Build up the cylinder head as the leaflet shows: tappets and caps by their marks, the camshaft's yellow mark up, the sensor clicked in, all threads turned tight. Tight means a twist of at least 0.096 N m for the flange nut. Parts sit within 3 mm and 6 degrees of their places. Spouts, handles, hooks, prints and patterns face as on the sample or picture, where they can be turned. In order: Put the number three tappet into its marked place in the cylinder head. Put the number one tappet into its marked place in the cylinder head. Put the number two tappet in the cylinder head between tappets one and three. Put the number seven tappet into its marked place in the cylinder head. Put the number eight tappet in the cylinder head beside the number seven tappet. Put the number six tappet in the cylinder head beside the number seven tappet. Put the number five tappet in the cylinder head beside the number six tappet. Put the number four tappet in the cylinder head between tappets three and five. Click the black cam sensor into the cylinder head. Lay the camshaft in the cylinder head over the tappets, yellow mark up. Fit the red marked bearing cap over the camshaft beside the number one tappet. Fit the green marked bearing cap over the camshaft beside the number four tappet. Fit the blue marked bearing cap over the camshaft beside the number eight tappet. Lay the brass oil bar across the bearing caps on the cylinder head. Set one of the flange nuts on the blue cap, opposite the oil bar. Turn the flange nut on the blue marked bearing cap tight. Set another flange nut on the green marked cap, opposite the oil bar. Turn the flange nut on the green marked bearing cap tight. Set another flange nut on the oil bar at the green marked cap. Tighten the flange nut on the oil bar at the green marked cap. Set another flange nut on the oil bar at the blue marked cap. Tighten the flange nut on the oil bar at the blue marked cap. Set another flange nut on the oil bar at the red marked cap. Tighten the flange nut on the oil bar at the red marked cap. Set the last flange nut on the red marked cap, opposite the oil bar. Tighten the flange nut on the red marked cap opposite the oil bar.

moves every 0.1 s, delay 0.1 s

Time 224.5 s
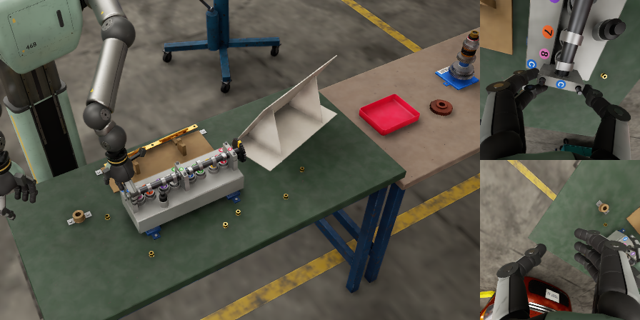C545 R351776483500600500528500596045t500468645i523531647m500531647r477531647e285693516 L409820533501600502565501424055t500545645i523460647m500472646r477422644e406721600

Lt500510500i500490500m500478500r500487493
Lt500511500i500489500m500473499r500483490
Lt500509500i500492500m500483500r500485490
Lt500505500m500493500r500489492
Lt500501500r500494495
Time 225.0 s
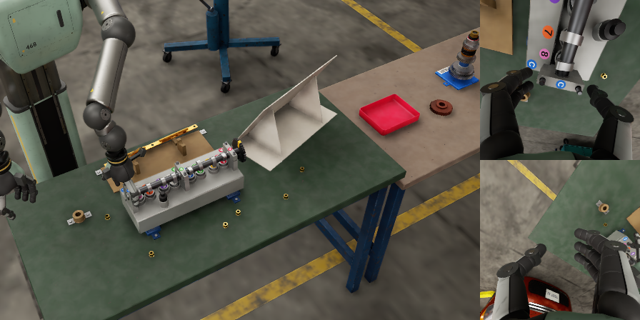C545 R351776483500600500528500596045t500468645i523531647m500531647r477531647e285693516 L409820533501600502565501424092t500556645i523448647m500446646r477404635e406721600

Lt500499500r500497497
Lt500498500
Lt500499500r500498498
hold
Lr500497497
Lr500496496
hold
Lr500497498
hold
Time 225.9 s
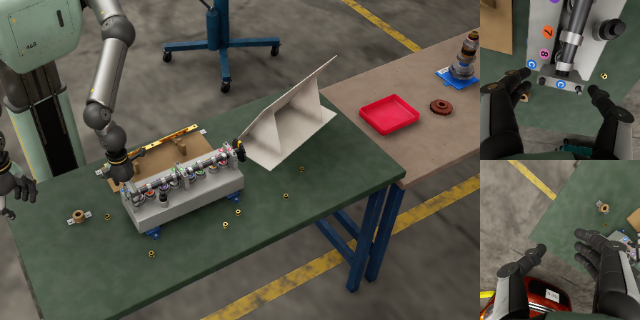C545 R351776483500600500528500596045t500468645i523531647m500531647r477531647e285693516 L409820533501600502565501424092t500556645i523446647m500446646r477400632e406721600

Lr500497497
L499500499
L499494499r500499499
L499488499
L499487499500498500500
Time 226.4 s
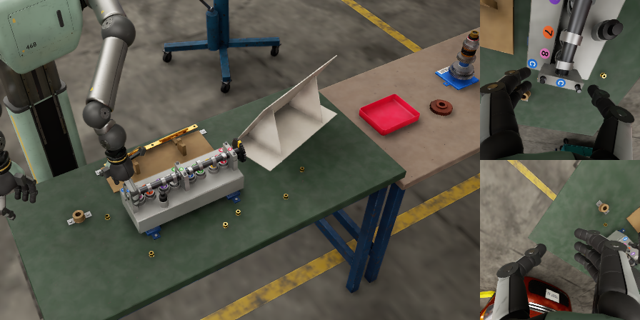C545 R351776483500600500528500596045t500468645i523531647m500531647r477531647e285693516 L409818533501600502565501424092t500556645i523446647m500446646r477397629e406720600

L499488499499494500500
L499489499499490500500
L499489499499488501500
L498489499499492501500
L499490499
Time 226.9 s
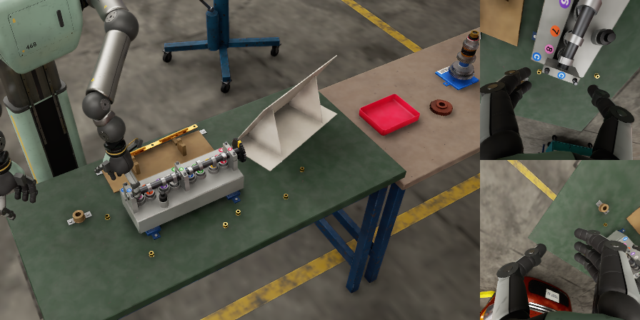C545 R351776483500600500528500596045t500468645i523531647m500531647r477531647e285693516 L409811533500600500575500434092t500556645i523446647m500446646r477397629e409716602

L498494499
hold
hold
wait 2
Lt500503501i500497500m500497501r500504504
Lt500510502i500490501m500491502r500513510
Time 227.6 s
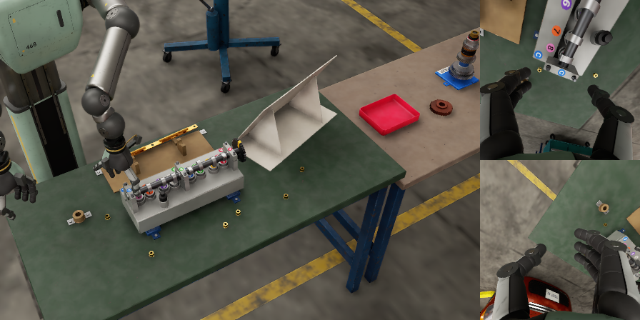C545 R351776483500600500528500596045t500468645i523531647m500531647r477531647e285693516 L409809533500600500576500435093t500556645i523446647m500446646r477397629e410715602

Lt500513502i500487501m500485501r500523515
Lt500516499i500487500m500485499r500523513
Lt500512498i500489499m500489499r500517509
Lm500495499r500509504
Lm500498500
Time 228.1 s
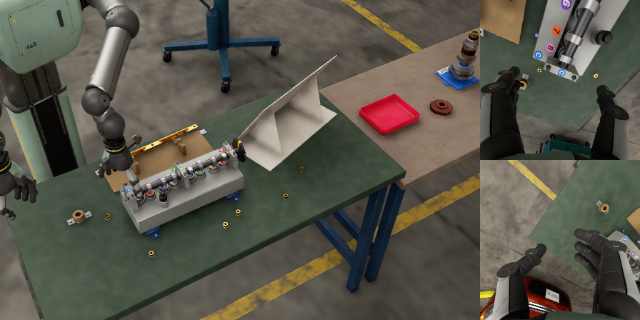C545 R351776483500600500528500596045t500468645i523531647m500531647r477531647e285693516 L409809533500600500576500435126t500573645i523428647m500427646r477423645e410715602

hold
L499499500t500498500i500502500m500502500r500503500
L499493503t500494500i500505500m500506500r500506500
L500488508500499500500t500491500i500508500m500509500r500508500
L500493518500495500500t500489500i500510500m500510500r500510500
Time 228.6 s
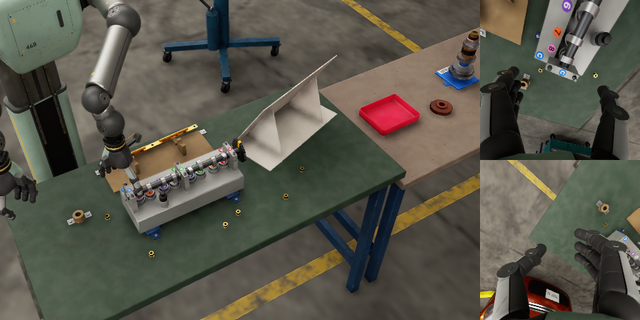C545 R351776483500600500528500596045t500468645i523531647m500531647r477531647e285693516 L409806534500600500576500435123t500572645i523430647m500430647r477430647e411713603

L500501528500489500500t500490500i500511500m500510500r500510500
L500510538500478500500t500492500i500511500m500511500r500511500
L500517543500467500500t500494500i500511500m500511500r500511500e544501535
L500520545500458501500t500494500i500511500m500511500r500511500e540506535
L499520545501453501500t500494500i500511500m500511500r500511500e538512536
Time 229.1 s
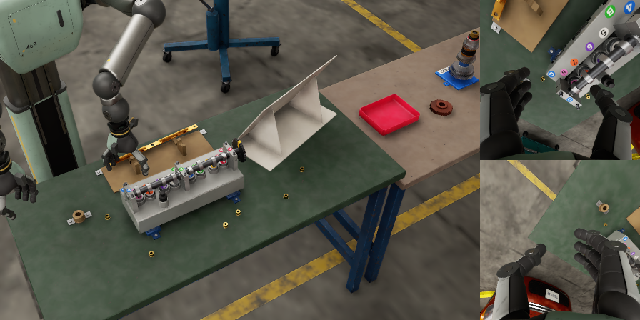C545 R351775483500600500528500596045t500468645i523531647m500531647r477531647e285693516 L410810553501600499595499470095t500559645i523447647m500447647r477446647e428712614

L499520542500451501500t500493500i500511500m500511500r500511500e532510534
L500519539500451501500t500492500i500511500m500512500r500512500e528510533
L500518539500450501500t500491500i500511500m500512500r500512500e527515535
L499518539500450501500t500490500i500512500m500512500r500512500e526518536
L499517538500450501500t500490500i500512500m500512500r500512500
